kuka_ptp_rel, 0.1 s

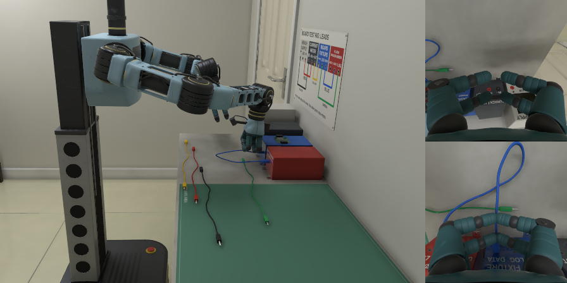R joints 75 28 -84 73 83 -90 -46, 523 -145 38, -13 -1 -99, -3 100 0, 0, tips 19 -5 109, 19 6 108, -19 6 109, -19 -5 109. L joints 73 20 -81 109 57 -104 -6, 443 27 112, 31 12 -94, -2 99 12, 12, tips 19 14 109, 19 -14 109, -19 -14 109, -19 14 109. Torso joints 669. Base. Camera 291 -1371 509, 8 94 -33, 100 -7 3

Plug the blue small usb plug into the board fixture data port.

R: SET_thumb({thumb_x 0.0, thumb_y -5.0, thumb_z 4.0})
R: SET_index({index_x 0.0, index_y 5.0, index_z 4.5})
R: SET_middle({middle_x 0.0, middle_y 4.5, middle_z 4.7})
R: SET_ring({ring_x 0.0, ring_y -5.0, ring_z 6.0})
L: GRIP(12.2)
